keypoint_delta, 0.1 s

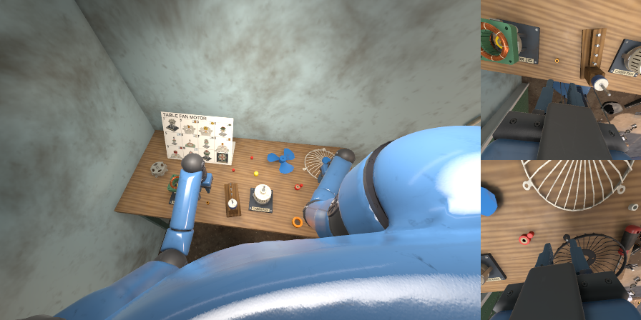R 449 849 413, 0 100 0, 100 0 -8, 36. L -165 743 316, 0 100 0, 99 0 -13, 30. Base. Camera 1757, 0 84 54, 100 0 0

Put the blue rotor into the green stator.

R500500500 L500500500 B473472499
